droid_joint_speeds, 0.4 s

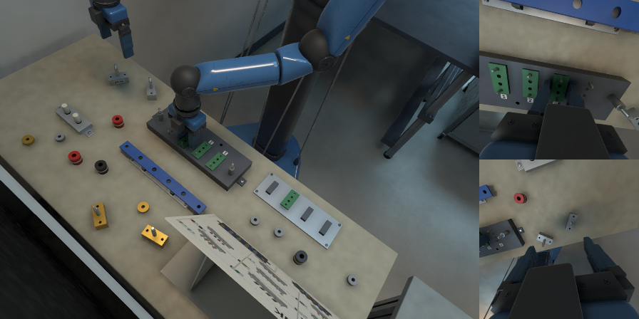R joints 14 1 111 0 -112 -14, 422 -302 982, 0 0 -100, 0 -100 0, 94. L joints -32 9 75 0 -85 37, 425 -4 840, 0 0 -100, 9 -100 0, 36. Torso joints 817. Base. Camera 775 408 1588, -46 -29 -84, -69 72 13

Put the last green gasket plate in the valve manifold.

[0.00, 0.00, 0.01, 0.00, 0.00, 0.00, 0.00, 0.05, -0.11, 0.46, 0.00, -0.35, -0.05, 0.62, 0.000, 0.000, 0.000, 0.000]
